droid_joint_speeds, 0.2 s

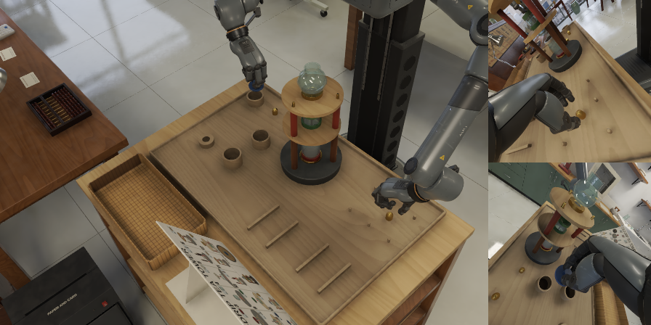R joints 99 58 -105 120 102 -25 -11, 478 8 253, 1 0 -100, 12 99 0, 8, tips 16 32 123, 24 57 125, 6 56 124, -13 42 57. L joints 41 89 -83 77 154 -54 -114, 392 499 69, 1 0 -100, -26 97 0, 33, tips 17 -22 124, 26 -72 125, 6 -71 125, -13 -40 67. Torso joints 774. Base. Camera 1092 943 1173, -33 -57 -75, -81 58 -9

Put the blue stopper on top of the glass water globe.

[0.39, 0.02, 0.20, 0.19, -0.06, -0.21, 0.67, 1.00, 0.000, 0.000, 0.000, 0.000, 0.000, 0.000, 0.000, 0.000, 0.000, 0.000, 0.000, 0.000, 0.00, 0.01, 0.00, 0.02, 0.00, 0.00, 0.00, 0.65, 0.000, 0.000, 0.000, 0.000, 0.000, 0.000, 0.000, 0.000, 0.000, 0.000, 0.000, 0.000, -0.002, 0.000, 0.000, 0.00]
